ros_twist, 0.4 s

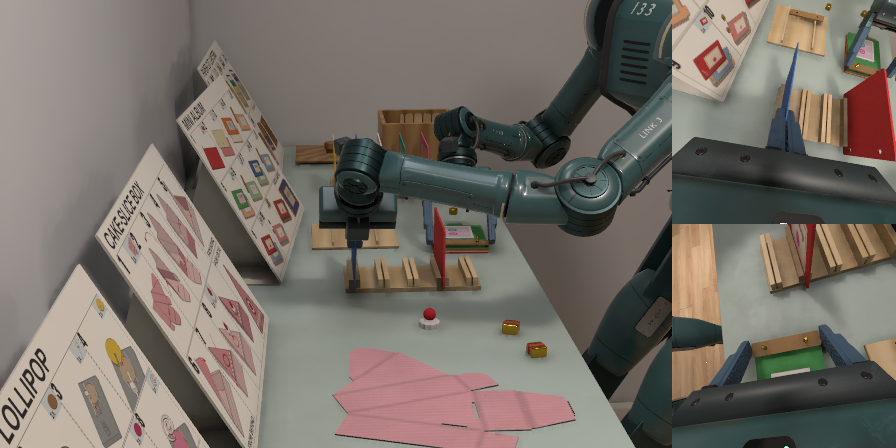R 385 -19 27, 3 64 -77, 100 -5 0, 93. L 571 159 83, 1 -70 -72, -100 1 -2, 1. Base. Camera 644 1780 597, -3 -96 -29, -100 3 -2

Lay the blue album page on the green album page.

right_twist: {linear: {x: 0.000, y: 0.000, z: -0.001}, angular: {x: 0.00, y: 0.00, z: 0.00}}
right_gripper: {position: 0.108}
left_twist: {linear: {x: 0.000, y: 0.000, z: 0.000}, angular: {x: 0.00, y: 0.00, z: 0.00}}
left_gripper: {position: 0.000}
cmd_vel: {linear: {x: 0.000, y: 0.000}, angular: {z: 0.000}}
